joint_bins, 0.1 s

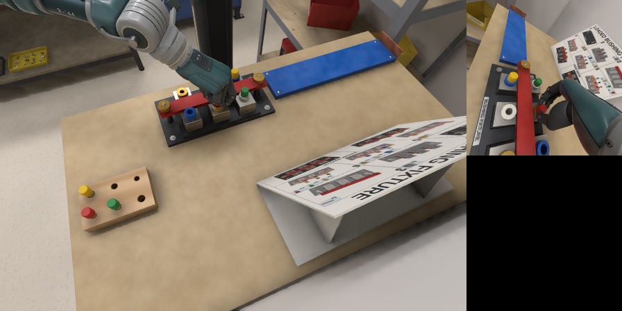R joints 60 80 -74 133 82 -44 -10, 381 -152 932, 3 4 -100, 50 87 4, 11, tips 15 34 124, 24 60 125, 6 60 125, -10 43 56, -22 42 51. Torso joints 700. Base. Camera 757 -259 1386, -43 17 -89, 37 93 0

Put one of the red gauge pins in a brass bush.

128 128 128 128 128 128 128 45 128 126 128 128 129 128 128 129 128 128 128 128 128 128 128 128 128 128 128
